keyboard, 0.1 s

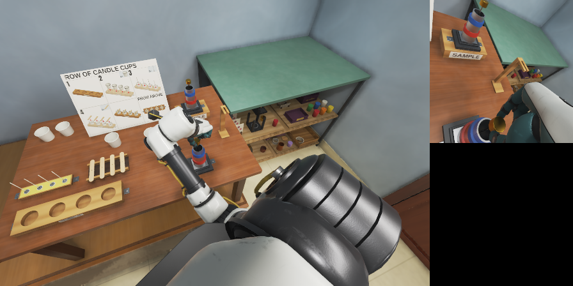R -67 543 436, -1 100 0, 43 1 90, 10, tips 15 29 124, 16 64 125, 7 45 63, -10 43 56, -22 42 51. Base. Head -45 52. Camera 721, 0 79 62, 100 0 0

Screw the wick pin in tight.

> e1 x10
